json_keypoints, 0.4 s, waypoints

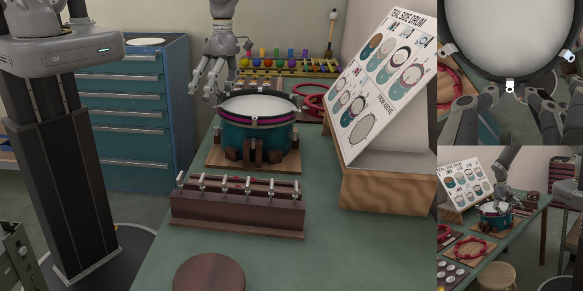R 320 383 153, 5 -7 -100, 2 -100 7, 15, tips 0 -21 176, 30 110 168, 0 17 179, -30 111 167. Base. Camera 954 -342 468, -59 65 -47, 75 66 -2
{"arm": {"points": [313.3, 391.7, 272.1, 319.5, 400.9, 151.3, 320.0, 365.6, 153.9], "thumb": [0.0, -21.3, 176.3], "index": [30.3, 110.1, 167.7], "middle": [0.0, 17.4, 178.6], "ring": [-30.3, 110.6, 167.5]}, "base": [0.0, 0.0, 0.000]}

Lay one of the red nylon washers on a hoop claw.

{"arm": {"points": [313.4, 391.8, 272.2, 319.5, 404.4, 151.2, 320.1, 362.1, 154.2], "thumb": [0.0, -24.3, 176.3], "index": [30.3, 120.9, 160.2], "middle": [0.0, 20.7, 178.6], "ring": [-30.3, 121.2, 160.0]}, "base": [-0.1, 0.0, 0.000]}
